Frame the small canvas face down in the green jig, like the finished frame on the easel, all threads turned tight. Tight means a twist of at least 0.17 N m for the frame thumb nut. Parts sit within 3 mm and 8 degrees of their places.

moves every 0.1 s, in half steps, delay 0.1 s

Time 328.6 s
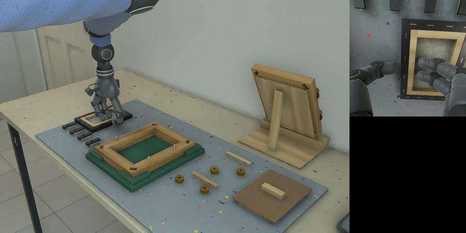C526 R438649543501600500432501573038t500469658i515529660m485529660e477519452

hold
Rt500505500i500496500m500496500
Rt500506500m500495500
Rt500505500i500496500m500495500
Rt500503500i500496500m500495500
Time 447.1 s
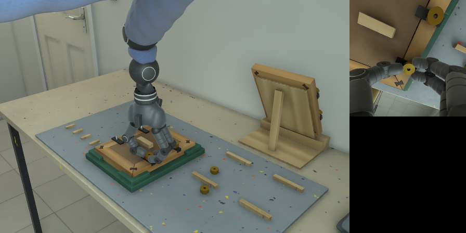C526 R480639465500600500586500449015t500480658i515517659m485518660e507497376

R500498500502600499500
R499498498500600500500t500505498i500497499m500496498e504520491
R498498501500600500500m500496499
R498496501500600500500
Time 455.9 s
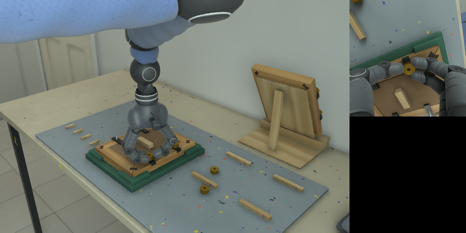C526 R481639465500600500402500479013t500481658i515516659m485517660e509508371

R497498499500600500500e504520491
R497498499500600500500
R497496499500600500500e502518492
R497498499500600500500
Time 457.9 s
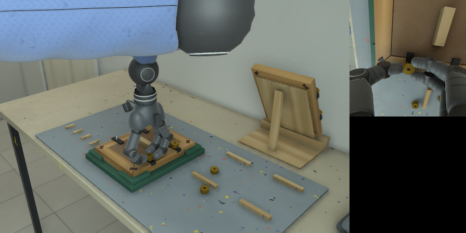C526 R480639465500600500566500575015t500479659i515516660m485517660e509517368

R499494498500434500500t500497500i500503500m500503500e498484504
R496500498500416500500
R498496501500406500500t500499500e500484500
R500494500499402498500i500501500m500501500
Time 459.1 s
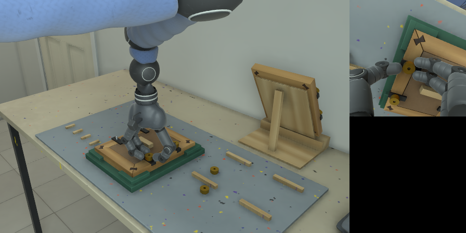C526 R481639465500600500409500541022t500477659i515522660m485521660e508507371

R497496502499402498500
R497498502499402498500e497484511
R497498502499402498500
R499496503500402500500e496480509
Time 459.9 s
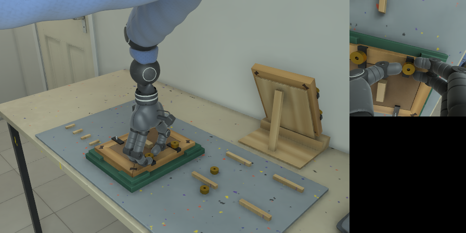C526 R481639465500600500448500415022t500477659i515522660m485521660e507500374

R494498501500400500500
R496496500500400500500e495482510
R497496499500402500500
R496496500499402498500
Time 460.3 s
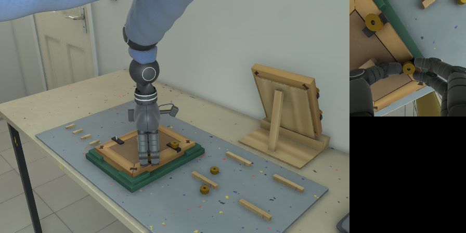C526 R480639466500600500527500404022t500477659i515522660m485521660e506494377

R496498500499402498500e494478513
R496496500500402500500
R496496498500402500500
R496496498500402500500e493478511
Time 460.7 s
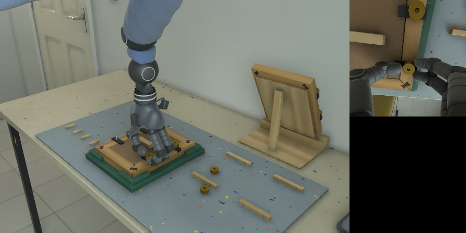C526 R480639466501600500579500438022t500477659i515522660m485521660e505490379

R496498498499402498500
R497498499499402498500
R497498499498408501500
R497496499498442501500
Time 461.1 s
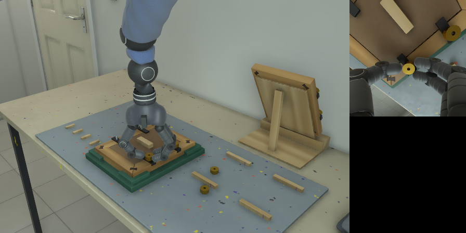C526 R480639465501600500600499506022t500477659i515522660m485521660e503485382

R497496499500478500500
hold
hold
R497498499500504500500t500505500i500496500m500496500
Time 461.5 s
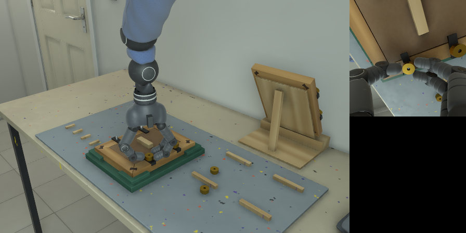C526 R480639465500600500595500532022t500477659i515522660m485521660e503484383

R497498499500508500500i500495500m500495500e507520489
R497498499500512500500t500505500m500495500e509526485
R498498501500516500500t500498499i500495500m500499499e511534484
R498498501500524500500t500502498i500498499m500498498e514544477
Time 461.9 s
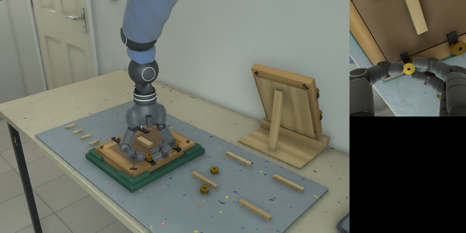C526 R480639465500600500597500525015t500480659i515518660m485518661e504488380

R498498501500536500500t500507495i500495497m500494496e515550474
R497498499500560500500t500512494i500493496m500491496
R498496501501582497500t500509496i500495497m500493497
R499496503501594497500t500509496i500494497m500493497
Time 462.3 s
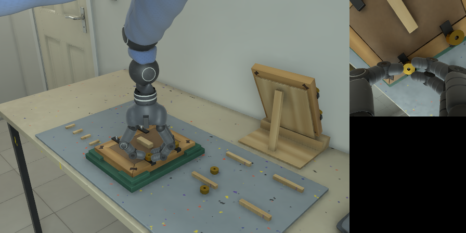C526 R480639465500600500600500491012t500481658i515516659m485516659e506496376

R499496503500598500500t500510494i500493496m500491496
R498496501501598502500t500511494i500492496e504524488
R500496500500598500500t500512494i500491496m500490496
R500498500500598500500
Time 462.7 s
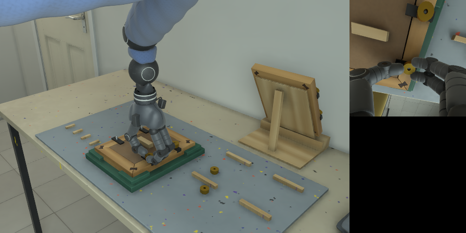C526 R480639465500600500569500428012t500482657i515516659m485516659e507501374

R498496501500596500500e505524490
R500496500502596499500
R500498500502598499500e502518492
R499498498500598500500
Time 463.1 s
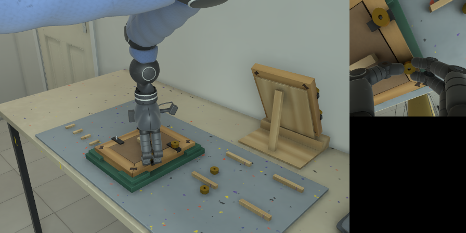C526 R480639466500600500505500400012t500482658i515516660m485516660e508505372

R499498498500596500500
R499498498500596500500
R499498498500594500500e504516491
R499498498500592500500e501498497
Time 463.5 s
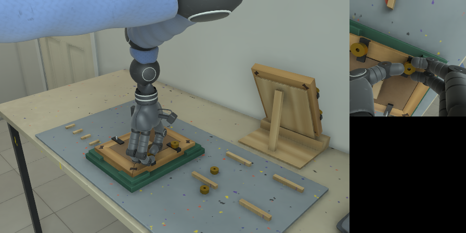C526 R481639465500600500446500416012t500482658i515516660m485516660e509508371

R496498498502592499500
R496498498502594499500i500490495e500514493
R498498497500596500500
R496496498500598500500
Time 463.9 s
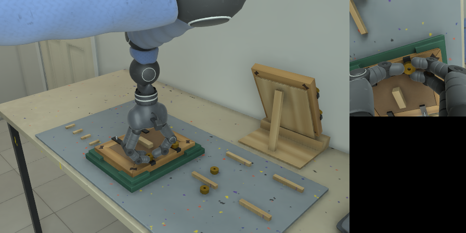C526 R481639465501600500405501469011t500482658i515516659m485516660e509509370

R496498498500598500500e504518491
R497498499500596500500
R497498499500594500500
R496498498500582500500e500516493
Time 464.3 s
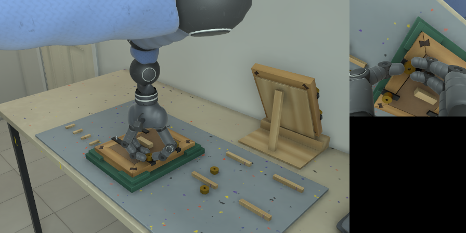C526 R481639465500600500408501539011t500482658i515516659m485516660e509513369

R497496499502566499500
R497496499502558499500
R496496500500556500500
R496496500500556500500e501512497
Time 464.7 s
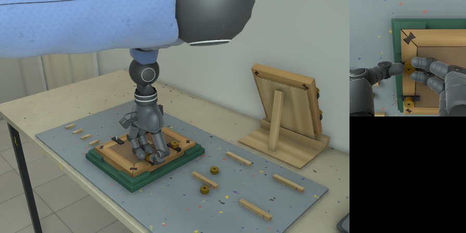C526 R481639464501600500444500583011t500482658i515516659m485516660e509516368

R496498500500556500500e500504500
R496496500501558502500e500482500
R497496499501558502500e498480504
R497498499500556500500
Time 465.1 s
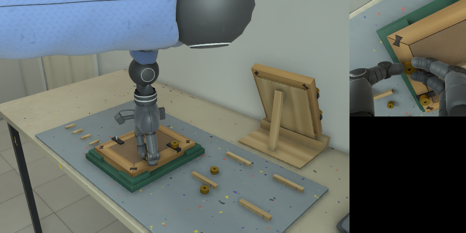C526 R480639464500600500483500599011t500482658i515516659m485516660e509513368

R497498499500556500500
R497496499500558500500e501510497
R498496501502556499500
R498498501502542499500
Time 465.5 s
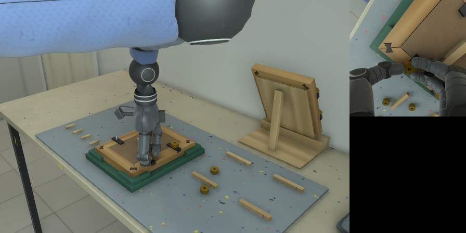C526 R480639464500600500524500597011t500482658i515515659m485516660e509515368

R498498501500528500500
R498498501500520500500t500511495i500493495m500488494
R498498501500518500500
R500498500500520500500
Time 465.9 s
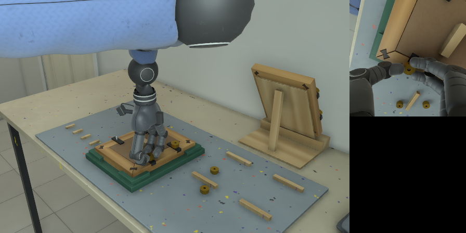C526 R480639465501600500542500591011t500482657i515513659m485517660e509516368

R500498500500520500500
R497496499500492500500
hold
hold
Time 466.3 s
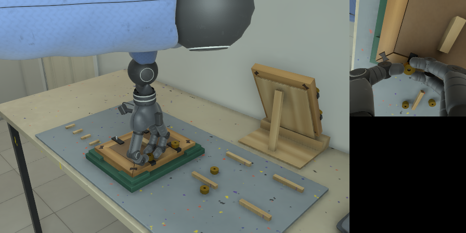C526 R480639464501600500545500589011t500482658i515513658m485517660e509517368

hold
hold
R498498501t500506498i500496498m500493497
R498500501t500501500i500499500m500499500
Rt500499500i500501500m500501500
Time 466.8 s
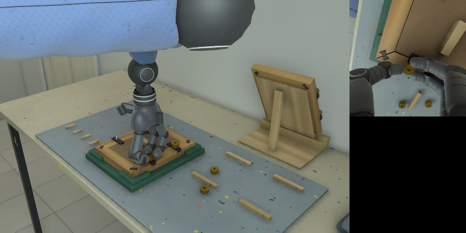C526 R480639464501600500545500589011t500482658i515513659m485518660e509517368

R497496499t500498500i500503500m500502500
R497490499t500497500i500504500m500503500e499486498
R503484501500498500500t500494500i500509500m500505500e498470504
R526478500500482500500i500510500m500505499e499460494
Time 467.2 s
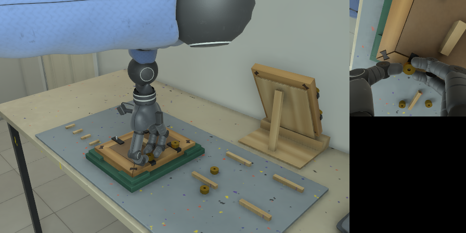C526 R480639464501600500545500590018t500478658i515517659m485521661e509515368

R554480500500462500500t500497500i500509500m500503499e499468487
R574490499500444500500i500503501m500501500e498480482
R587496501500434500500i500500501e499490487
R594496501500432500500e500490484
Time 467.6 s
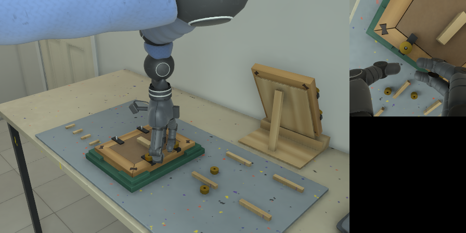C526 R492636465500600500515500599028t500474658i515526660m485525660e509508366

R594494501502432499500i500499500e499488494
R593500499501430497500i500499500e500504500
R593504502501430497500e501508502
R586524499499434498500
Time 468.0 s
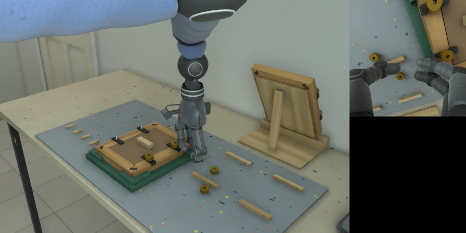C526 R516637465499600501459499591028t500474658i515524660m485525660e509507365

R577538500499440498500
R550542502501458497500
R522536501501478497500
R503520498501492497500
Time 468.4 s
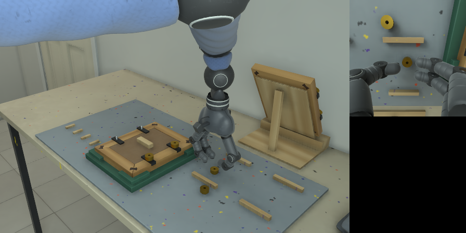C526 R528645465499600500433500574028t500474658i515524660m485525660e509510369

hold
hold
hold
R496510500
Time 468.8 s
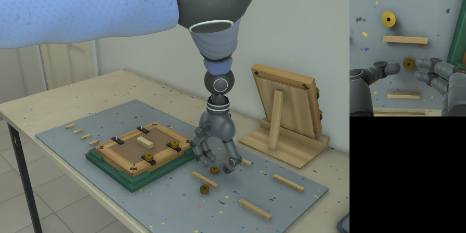C526 R528646465500600500432500573028t500474658i515524660m485525660e509510368

R494522499500498500500
R494522499
R497514499
hold
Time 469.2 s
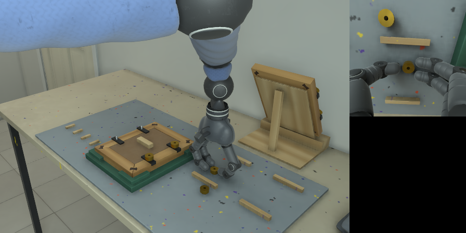C526 R527651464500600500431500573028t500474658i515524660m485525660e509513369

R496500500
hold
hold
Rt500504500i500496500m500496500
Rt500505500i500495500m500495500
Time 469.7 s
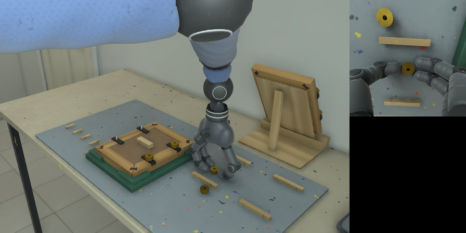C526 R527651465500600500431500573028t500474658i515524660m485525660e509513369

Ri500495500m500495500
Rt500503500i500495500m500495500
Rt500503500i500495500m500495500
Rt500498500i500495500m500495500
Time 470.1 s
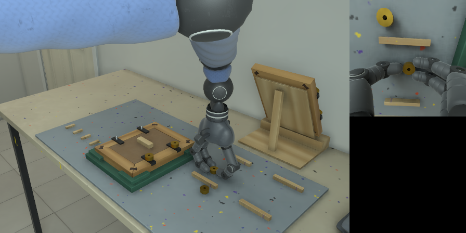C526 R527651465500600500431500573017t500479658i515519660m485519660e509513369

Rt500499500i500500499m500499500
Rt500502499i500500499m500499499
Rt500505498i500499499m500498498
Ri500498499
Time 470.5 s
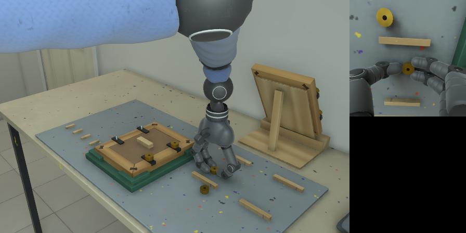C526 R527651465500600500431500573016t500479658i515517660m485517660e509513369

R497494499t500505498i500496499m500496498
R497488499e499494510
R497476502500496500500m500495498
R489444509500472500500
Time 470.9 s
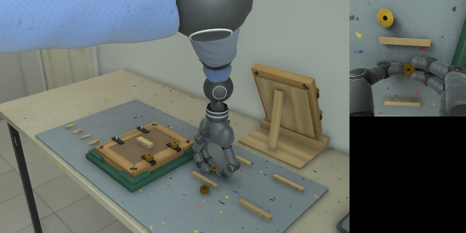C526 R527650464500600500431500573014t500480658i515516660m485517660e509511369

R478418514499444498500
R468420524499422498500e492442517
R458442531500412500500e490452534
R455464537498406501500e490460541
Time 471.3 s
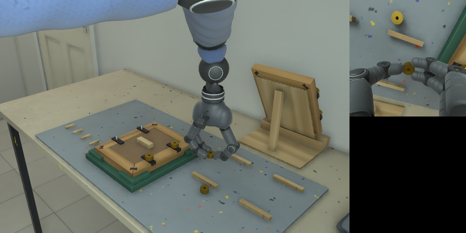C526 R522636468500600501407500536013t500480658i515516660m485517660e507500372

R454476535497404499500e492472540
R452486536500404500500e497498533
R452492536500406500500e497502533
R452496536500404500500
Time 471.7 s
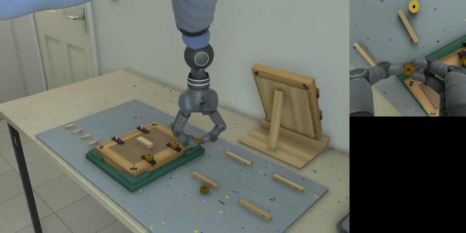C526 R514632475500600500403500476013t500480658i515516660m485517660e506496377

R451496539500404500500
R450496537500404500500
R452496536500404500500e484476554
R452496536500404500500e482472555
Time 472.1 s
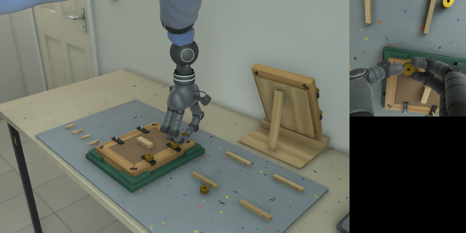C526 R503632484500600500449500414013t500480658i515516660m485517660e503491390

R452496536500406500500e481474556
R452498536500406500500e484484550
R452496536500404500500e491506539
R452496536502404499500e489506540
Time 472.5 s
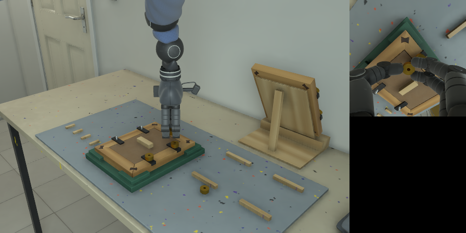C526 R493632492500600499517499401013t500480658i515516660m485517660e500487400

R452498536502404499500
R452496536500404500500
R450496537500404500500
R452496536500404500500
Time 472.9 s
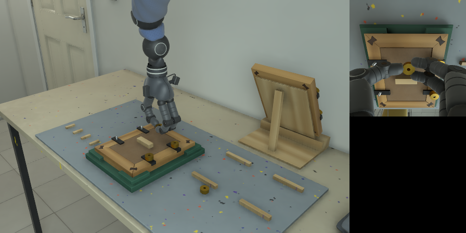C526 R485632498500600500571500429013t500480658i515515660m485517660e496484408

R452496536500406500500
R454496535500408500500e481500545
R457498533500414500500e484504538
R470498523500436500500e485500533
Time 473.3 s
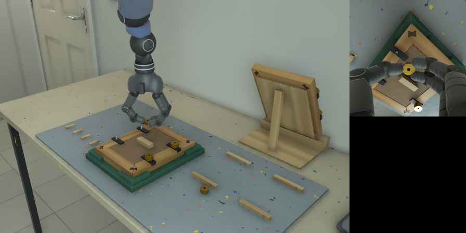C526 R474632507500600500600500499013t500480658i515515660m485517660e490480421

R477496516500458500500
R488496507500480500500
hold
hold
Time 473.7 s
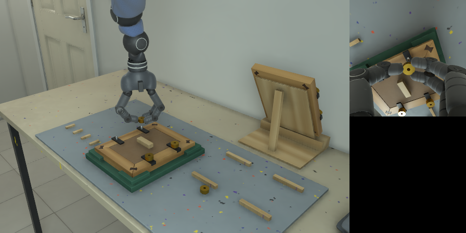C526 R471632510500600500597500526013t500480658i515515660m485517660e488479424

hold
R497500499500498500500
R497504502502494499500
R495506503502492499500
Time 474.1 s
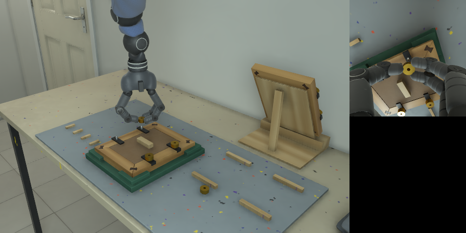C526 R471633510500600500596500527013t500480658i515515660m485517660e488479424

R494506506500492500500
R494506506500492500500
R496506505500490500500
R498506504500490500500
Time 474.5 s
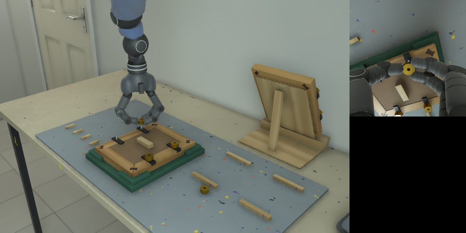C526 R470635511500600500595500532013t500480658i515515660m485517660e487480426

R498504501500494500500
R497502499500496500500
R497502499
R496506500
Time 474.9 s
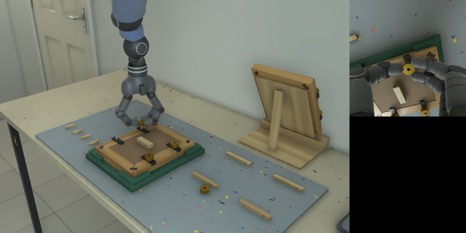C526 R470636512500600500593500537013t500480658i515515660m485517660e487480426

R496508500
R497508499
R497506499
R497504499
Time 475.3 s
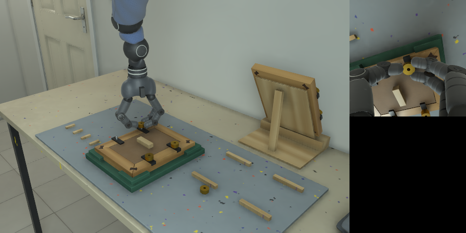C526 R470638512500600500593500537013t500480658i515515660m485517660e487482427

hold
R497498499
hold
R497498499500506500500
R497498499500520500500
